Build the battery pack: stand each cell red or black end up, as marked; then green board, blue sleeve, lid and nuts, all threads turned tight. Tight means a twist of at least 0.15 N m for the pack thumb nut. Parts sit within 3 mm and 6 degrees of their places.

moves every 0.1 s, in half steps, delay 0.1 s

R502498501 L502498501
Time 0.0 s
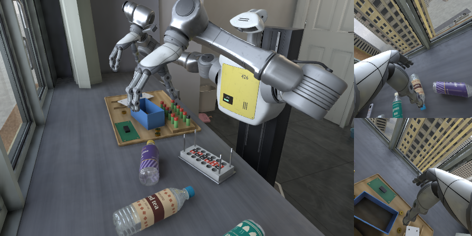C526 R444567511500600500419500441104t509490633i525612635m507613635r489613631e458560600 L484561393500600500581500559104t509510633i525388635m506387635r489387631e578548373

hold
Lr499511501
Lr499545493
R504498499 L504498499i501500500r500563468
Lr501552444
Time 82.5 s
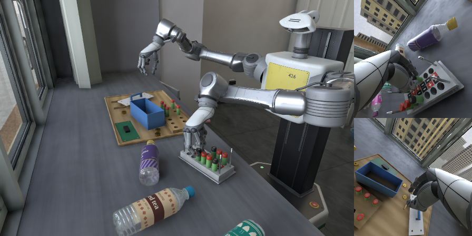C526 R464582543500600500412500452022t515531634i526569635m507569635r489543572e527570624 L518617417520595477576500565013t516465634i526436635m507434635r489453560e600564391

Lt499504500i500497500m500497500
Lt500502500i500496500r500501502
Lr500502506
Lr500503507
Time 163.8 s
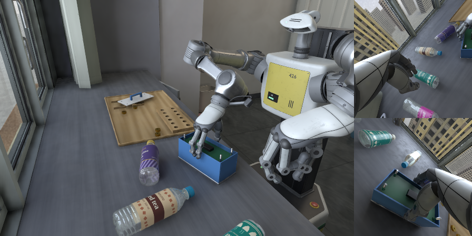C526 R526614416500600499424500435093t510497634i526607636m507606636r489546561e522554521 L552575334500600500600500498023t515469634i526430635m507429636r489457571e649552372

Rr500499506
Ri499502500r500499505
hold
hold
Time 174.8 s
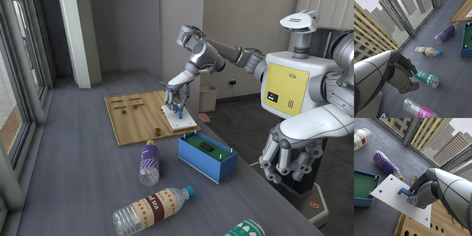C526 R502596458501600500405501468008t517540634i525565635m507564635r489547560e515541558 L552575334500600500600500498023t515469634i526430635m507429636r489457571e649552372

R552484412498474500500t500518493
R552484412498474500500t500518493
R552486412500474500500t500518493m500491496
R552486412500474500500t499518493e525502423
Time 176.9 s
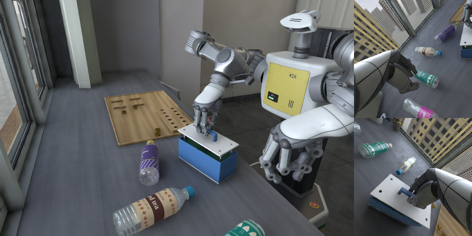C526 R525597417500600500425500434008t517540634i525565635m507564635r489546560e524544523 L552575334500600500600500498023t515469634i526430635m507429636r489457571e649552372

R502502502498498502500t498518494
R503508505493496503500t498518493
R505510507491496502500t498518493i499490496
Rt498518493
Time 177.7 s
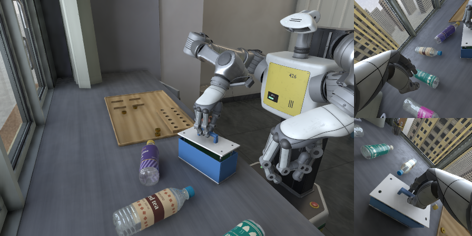C526 R525599417499600496426496433008t517539634i526564635m507564635r489546560e523545525 L552575334500600500600500498023t515469634i526430635m507429636r489457571e649552372

Rt498518493
R500498502504502499500t498518493
R500498502508504500500t498518493
R500498500t498518493
R502502502t498518494
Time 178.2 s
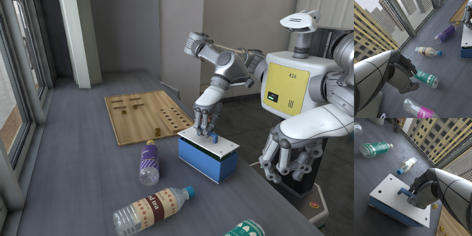C526 R525599417500600499425499434008t517539634i526564635m507564635r489546560e524545523 L552575334500600500600500498023t515469634i526430635m507429636r489457571e649552372

R499506504t498518494
R499506504t498518494
R502502502t498519493
Rt498519493
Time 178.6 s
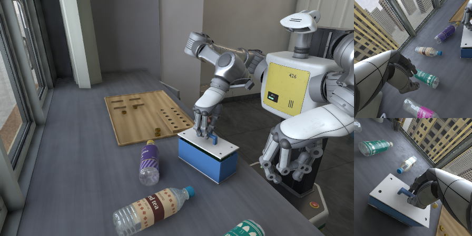C526 R525600417499600499425499434008t517539634i526564635m507564635r489546560e524546523 L552575334500600500600500498023t515469634i526430635m507429636r489457571e649552372

Rt498519493
Rt498518493
Rt498518493
R502504502t498518493
R502510502t498518493
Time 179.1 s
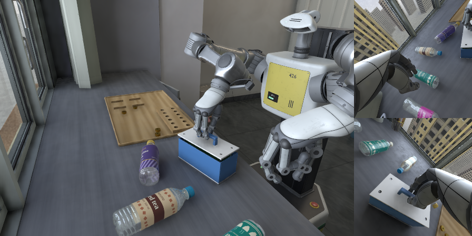C526 R525601417499600499425499434008t517539634i526564635m507564635r489546560e524546523 L552575334500600500600500498023t515469634i526430635m507429636r489457571e649552372

R501514504t498518493
R501510504t498518493
Rt498518493
Rt498518494
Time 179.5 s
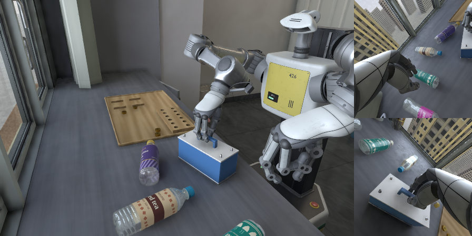C526 R525603417499600499425499434008t517539634i526564635m507564635r489546560e523547523 L552575334500600500600500498023t515469634i526430635m507429636r489457571e649552372

Rt497518494
R500498502t497518494
R500498502t498514495i499493498m500494497
Rt499505498i500498499m500498499
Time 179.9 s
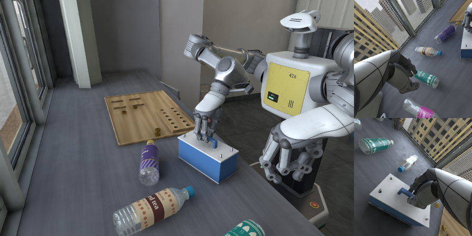C526 R525604417499600499425499434009t517539634i526564635m507564635r489546560e523548523 L552575334500600500600500498023t515469634i526430635m507429636r489457571e649552372

Rt500499500i500501500m500501500
hold
Rt500499500i500501500m500501500
Rm500501500
Rt500497500i500503500m500503500
Rt499493500i500506500m500506500r500499503
Rt499492500i500507500m500506500r500499505
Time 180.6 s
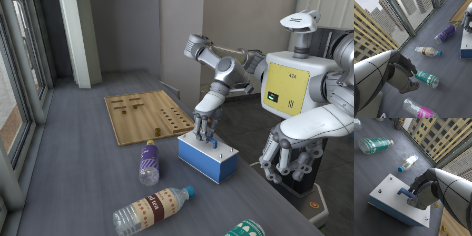C526 R525604417499600499425499434016t516535634i526567635m507567635r489546560e523548523 L552575334500600500600500498023t515469634i526430635m507429636r489457571e649552372

Ri499504500r500499506
Rr500499506
Rr500499505
Rr500499504
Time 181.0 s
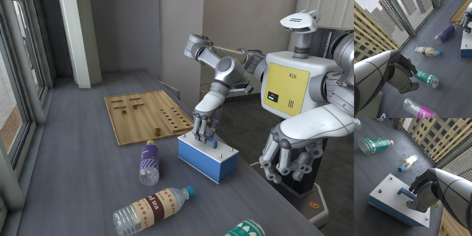C526 R525604417499600499425499434028t515528634i525573635m507573635r489545568e523548523 L552575334500600500600500498023t515469634i526430635m507429636r489457571e649552372

R502496502r500499503
R502490502
R501474504
R496460509500502500500e507476504
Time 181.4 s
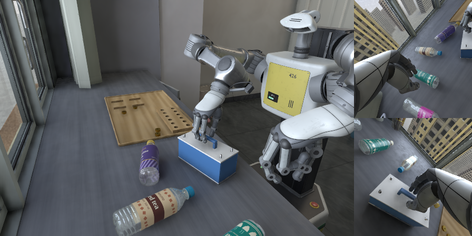C526 R525603417499600500425499434028t515528634i525573635m507573635r489543571e523547523 L552575334500600500600500498023t515469634i526430635m507429636r489457571e649552372

R477466532500504500500
R458482557500506500500
R442506576500508500500
R437524583500508500500
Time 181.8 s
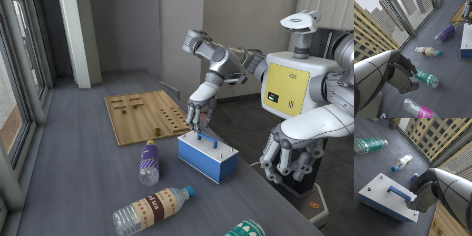C526 R519597425499600499423499436028t515528634i525573635m507573635r489543571e521544529 L552575334500600500600500498023t515469634i526430635m507429636r489457571e649552372

R436532585500508500500e469518573
R439534584500508498500e474518572
R439534584502508498500e477520573
R436534585502510498500e480524569
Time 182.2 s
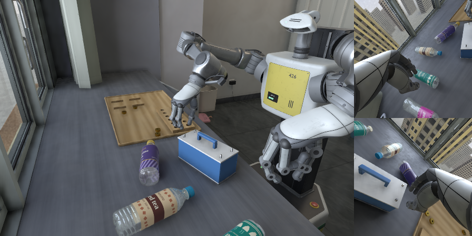C526 R504605445500600500419499442028t515528634i525573635m507573635r489543571e513548550 L552575334500600500600500498023t515469634i526430635m507429636r489457571e649552372

R434532585500510500500e484524572
R437532583500508500500e488522571
R439532584500508500500e492522570
R437532583500508500500e495522566
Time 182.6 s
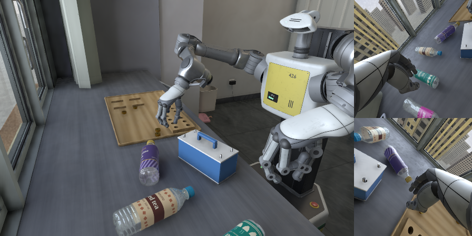C526 R491612460500600500415500447028t515528634i525573635m507573635r489543571e511551563 L552575334500600500600500498023t515469634i526430635m507429636r489457571e649552372

R442530578502508500500e498518561
R450528568502508498500
R467526544
R483524525500502500500
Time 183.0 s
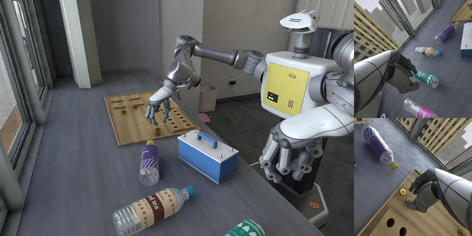C526 R480619476501600500413501451028t515528634i525573635m507573635r489543571e511555576 L552575334500600500600500498023t515469634i526430635m507429636r489457571e649552372

R494516511
hold
hold
hold
hold
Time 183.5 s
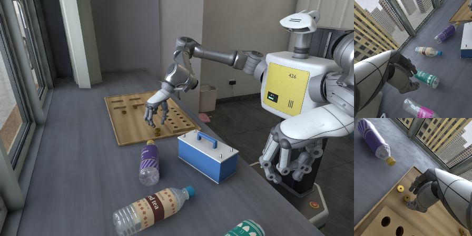C526 R478621477501600500412501452028t515528634i525573635m507573635r489543571e510557579 L552575334500600500600500498023t515469634i526430635m507429636r489457571e649552372

hold
R502498500
hold
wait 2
R502514500
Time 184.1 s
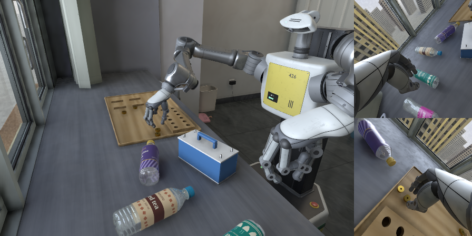C526 R478621477501600500412501452028t515528634i525573635m507573635r489543571e510557579 L552575334500600500600500498023t515469634i526430635m507429636r489457571e649552372

R502528500498500502500
R500532500
R500524500
R502512500
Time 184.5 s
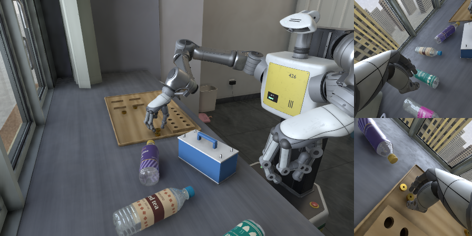C526 R478627477500600500412500452028t515528634i525573635m507573635r489543571e510561578 L552575334500600500600500498023t515469634i526430635m507429636r489457571e649552372

hold
hold
hold
Rt501504500i500498500m500497500
Rt501505500i500496500m500495500
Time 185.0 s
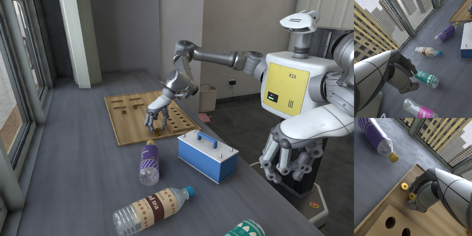C526 R478628476500600500412500452028t515528634i525573635m507572635r489543571e510562578 L552575334500600500600500498023t515469634i526430635m507429636r489457571e649552372

Rt501505500
Rt501504500i500496500m500495500
Rt500499500i500496500m499500500
Ri500496500
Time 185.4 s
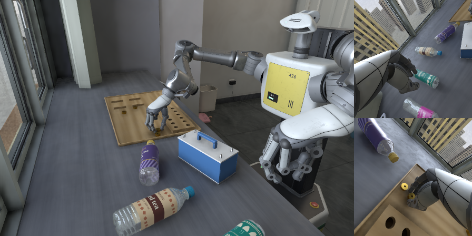C526 R478628476500600500412500452019t516533634i525568635m507568636r489543571e510562578 L552575334500600500600500498023t515469634i526430635m507429636r489457571e649552372

Ri500496500
Ri500496500
Ri500495500m501500500
Rt500504499i500499499m501498499
